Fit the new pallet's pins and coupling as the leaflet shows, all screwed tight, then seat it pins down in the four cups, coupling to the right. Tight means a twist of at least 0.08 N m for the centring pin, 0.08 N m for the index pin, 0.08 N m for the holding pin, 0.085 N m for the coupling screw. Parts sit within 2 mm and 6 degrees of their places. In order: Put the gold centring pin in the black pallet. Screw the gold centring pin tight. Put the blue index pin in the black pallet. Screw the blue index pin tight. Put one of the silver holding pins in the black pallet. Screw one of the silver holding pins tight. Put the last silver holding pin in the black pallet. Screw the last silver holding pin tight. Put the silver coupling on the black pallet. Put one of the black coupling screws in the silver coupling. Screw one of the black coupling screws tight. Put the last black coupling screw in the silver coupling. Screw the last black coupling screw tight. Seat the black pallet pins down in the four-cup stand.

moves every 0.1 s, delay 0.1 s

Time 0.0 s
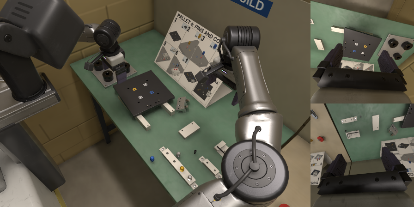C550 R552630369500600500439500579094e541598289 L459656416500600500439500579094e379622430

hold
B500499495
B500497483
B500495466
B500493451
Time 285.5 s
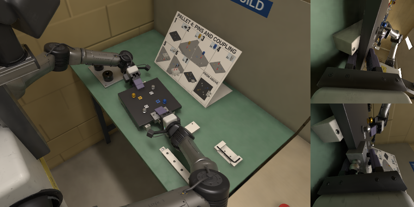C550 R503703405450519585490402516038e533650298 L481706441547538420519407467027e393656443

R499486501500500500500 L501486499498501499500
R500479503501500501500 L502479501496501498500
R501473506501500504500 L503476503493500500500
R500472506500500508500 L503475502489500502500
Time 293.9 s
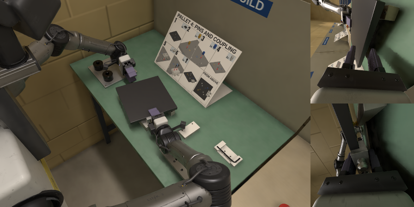C550 R496702403462517591506599484036e533643301 L469694451553530421486595526035e385635449

L476490498498482497500
L476489499499482496500
L476490499499481496500
L476490498498482496500
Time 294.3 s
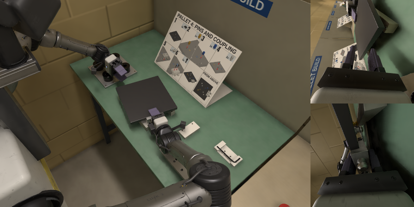C550 R496702403462517591506599484036e533643301 L460691450572525435485597521035e367632449

L478492498498482497500
L480494497498482497500
L483496496498482496500
L485498495499482496495
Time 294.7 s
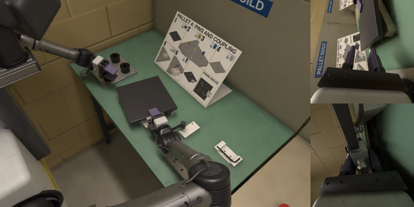C550 R496702403462517591506599484036e533644301 L450687448590519460485598513035e343632443

L488500494499482496500
L490502493498482496500
L493504492498482496500
L495506491498482496500
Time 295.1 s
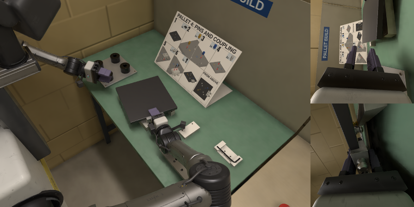C550 R496702403462517591506599484036e533644301 L445687445598514483488599508030e335633439

L497508490499482496500
L499510490499481496500
L502512489499481497500
L504514488499482497500
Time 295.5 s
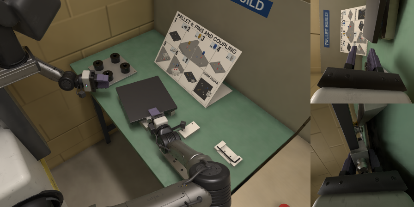C550 R496702403462517591506599484036e533644301 L444691440599508509492600503030e334636438

L505515488499482497500e524517508
L506516488499483497500
L505510492499489498500
L501505497
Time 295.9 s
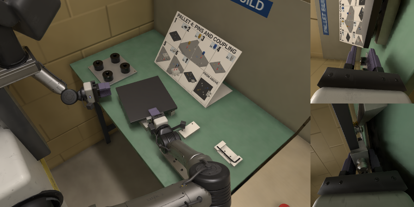C550 R496702403462517591506599484036e533644301 L446698434593503537497600499030e345645442

hold
hold
hold
hold
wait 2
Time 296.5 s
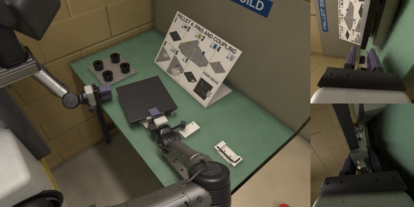C550 R496702404462517591506599485036e533644301 L446698434592503538497600499030e345645442

hold
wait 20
L509500503
L518501506
L522500508
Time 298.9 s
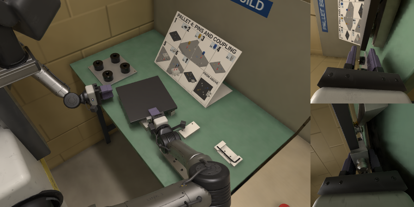C550 R496702404462517591506599485036e533644301 L450699435592503538497600499030e348647442

L522500508
L521501508
L521501508
L518501507
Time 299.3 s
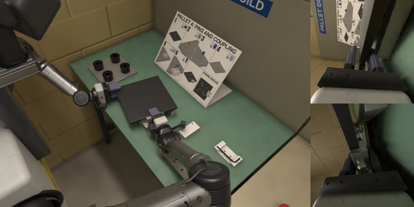C550 R496702404462517591506599485036e533644301 L458699438592503538497600499030e353648444

L513501506
L507501504
hold
L500500500
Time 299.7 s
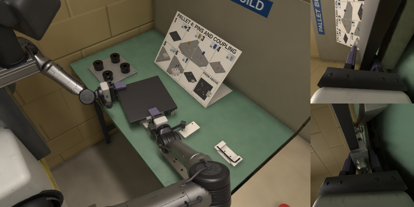C550 R496702404462517591506599485036e533644301 L463699440592503538497600499030e357650444

L499500500500500500470
hold
hold
hold
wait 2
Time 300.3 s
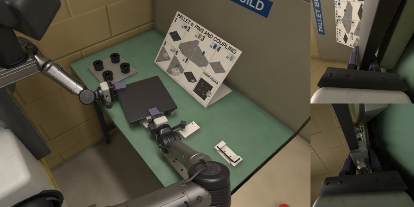C550 R496702404462516591506599485036e533644301 L463700440592503538497600499017e357650444

hold
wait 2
L500501500
L500502500
hold
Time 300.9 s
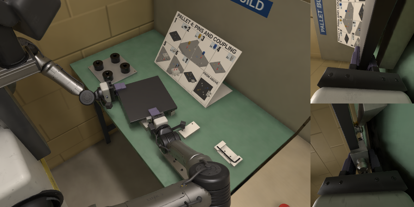C550 R496702404462516591505599485036e533644301 L463699440592501538499600500016e358650444

hold
hold
R499498501 L500500500
R499490501 L500491501
R499480501 L500481502e494487502
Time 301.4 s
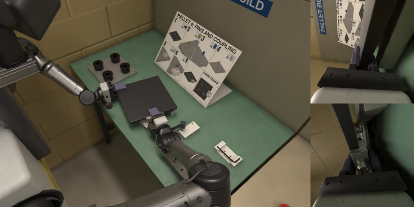C550 R495701404462517591505599484036e533643300 L463699440592502538498600499016e357650444

R500472502 L501473503e493483503
R503472504 L503473505
R503481503 L503480504
hold
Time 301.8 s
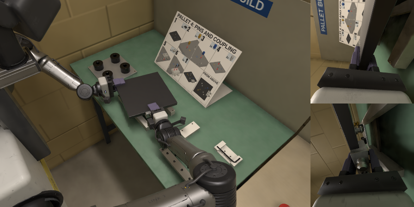C550 R495693404463518591504598483036e535639299 L462691441592504538497600497016e355645445

hold
hold
hold
hold
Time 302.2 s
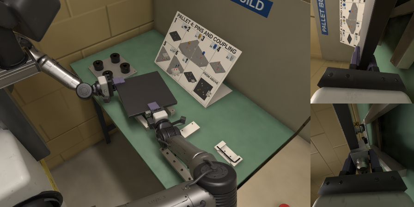C550 R495692404463517591504599483036e535639298 L462690440592504538497600498016e354645445

hold
hold
hold
hold
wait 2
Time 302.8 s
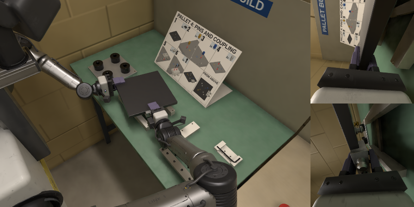C550 R495693404463517591504599483036e535639298 L462690441592504538497600498016e354645445

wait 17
B500500501
B500500509
B500500524
B500500540
B500500553
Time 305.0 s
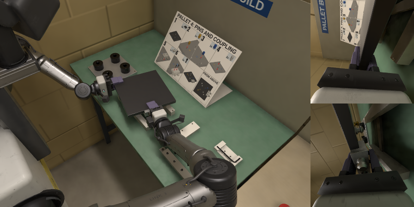C550 R491693407458517589505599484036e535638307 L456690443591504542497600498016e345645441

B500500562
L501497502 B500500568
B500500570
B499500569
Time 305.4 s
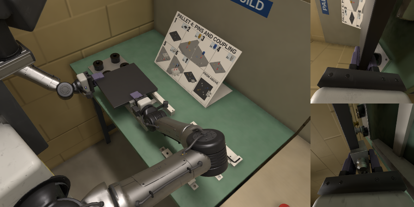C550 R469692422442517580508599485036e532638333 L428690450581504559498600497016e319645426

B499500563
B500500554
B501500541
B500500526
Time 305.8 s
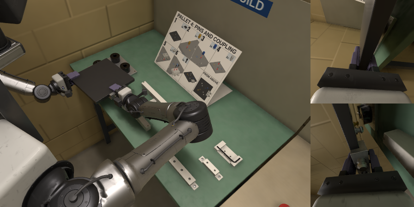C550 R448693431430517569510599486036e527639350 L403690452570504571498600497016e302645413

hold
hold
hold
hold
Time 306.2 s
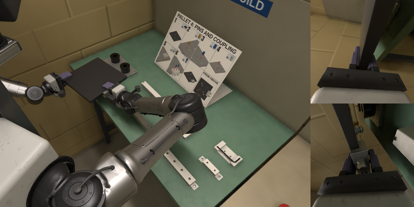C550 R443693432427517566510599487036e525639355 L397690451567504574498600497016e298645409

hold
hold
hold
hold
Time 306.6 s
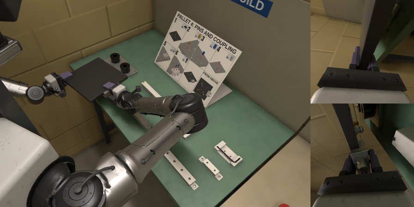C550 R443693432427517566510599487036e525638355 L397690452567504574498600497016e298645409

R501499502500500500500 L501497502500500500500
R500499502 L500497502
R500498503 L500497503502500499500
R503498511502501498500 L504497513502501498500
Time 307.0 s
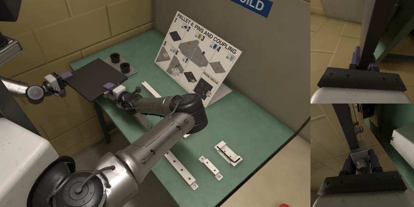C550 R443693432427516566509599485036e524639355 L397690452567505574497600495016e297644408

R507499520501503498500 L508498524502503498500
R509498529501504498500 L512497534502504498500
R510499533501504498500 L513497540502504498500
R510499535501505499500 L514498542502504499500
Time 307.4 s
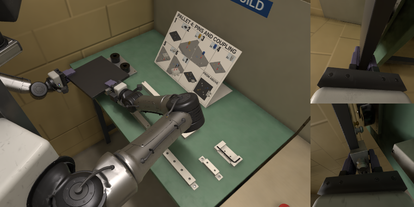C550 R444694439429517568509599485036e522640357 L400691460570505571497600496016e300645411

R510500535501505498500 L514498542502504499500e521501514
R510500535501505498500 L514498541502504498500
R511500535501505498500 L514498542502504498500
R510500534500505498500 L514498541502503499500
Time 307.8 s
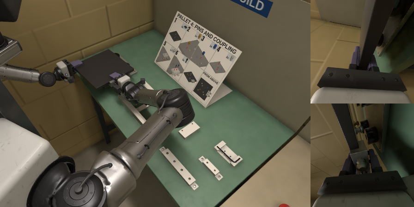C550 R448695453434516573507599485036e514641363 L405692477575505566497600496016e309646416

R510500533500505498500 L514498540502503499500
R508499529501504498500 L512497534502502498500
R507499522501503497500 L509497527502501498500
R504498513500502497500 L505496516
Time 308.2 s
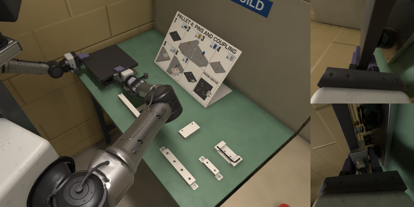C550 R452696467439515577506599485036e503643369 L410693494580505560497600496016e321648422

R502498506
L501495504
hold
hold
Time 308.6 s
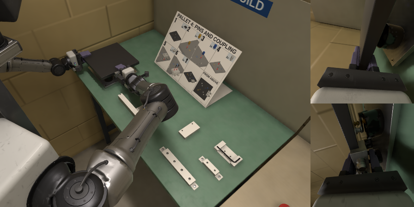C550 R452696469440516578506599485035e503643369 L411693496580505559497600496016e322648423

hold
hold
hold
hold
hold
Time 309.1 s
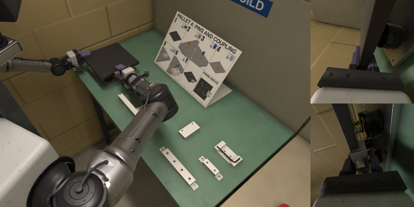C550 R452696469440515578506599485035e503643369 L411693496580505560497600496016e322648423

R501501503500501498500 L501499504
R501505504 L502502505502500499500
R501506503 L502504505e508501503
R501505503500501497500 L501503504502500498500e506502502
R500504503 L501502504
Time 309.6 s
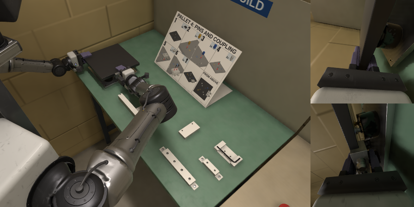C550 R452698469440515579505599485035e502645369 L412696497580505559497600496016e324649423

R501505503 L501503503
R501505503 L501503503
R501505503e499506499 L501503503
R500505503 L500503503
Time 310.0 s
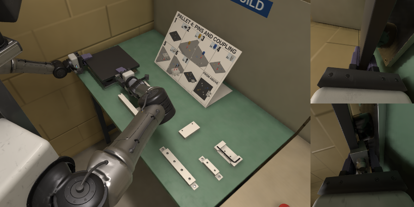C550 R452701469441515579506599486035e500649369 L412699497581504559497600497016e326651423

R500506502 L500504502
L500503502
hold
R500504502
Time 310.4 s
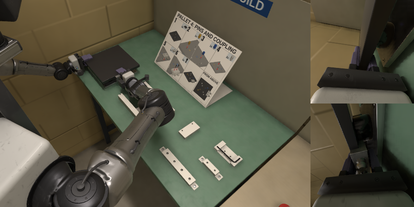C550 R452702469441514579508599488035e500650368 L412700497581501559500600500016e327652423

hold
hold
hold
hold
hold
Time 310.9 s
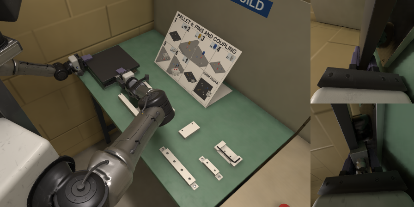C550 R452702469441514579508599488035e500650368 L412700497580500559500600500016e327652423

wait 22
R500503501 L500500501
R499503500 L499499500
hold
R499503500496501501510 L499502500497500503512
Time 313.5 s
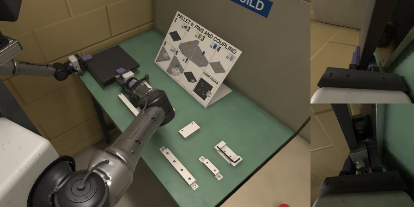C550 R452702469441514579508599488035e500650368 L412700497580500560500600500016e326652423

R499502500497501500509
R499501500
hold
hold
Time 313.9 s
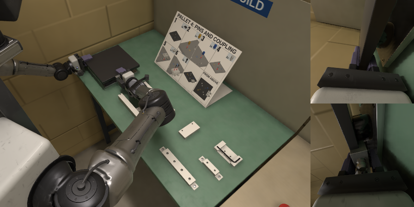C550 R452702470441515579508599487045e501650368 L411701497580501560499600499022e326652423

L500499501
R501501498499500500500 L499500500
R506499492 L491500494
R511497486 L483500487500500500500
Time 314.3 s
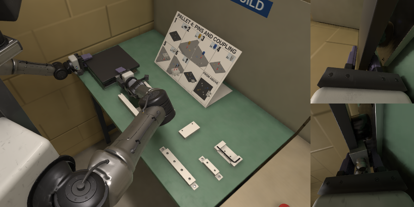C550 R452702469441517579508599485044e503649367 L411700497580504559497600497028e324651423

R513496482 L478500484
R512496482500500500540 L478498484500500500540
R512495483500500500540 L479492485500500500540
R512492483500499501540 L481485486500500500540e476486491
